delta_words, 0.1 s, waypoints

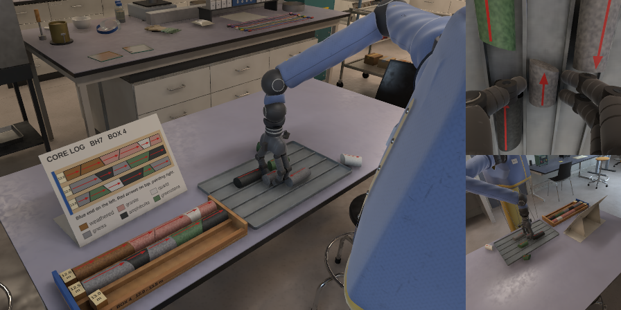R 144 819 1240, 1 100 1, 65 0 -76, 48, tips 0 -36 177, 15 35 178, -15 35 178. Base. Camera 857, 0 51 86, 100 0 0

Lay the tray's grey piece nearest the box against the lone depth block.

R left 1 down 2 tipleft 1 open 1t500499499i500500500m500500500 B500500501
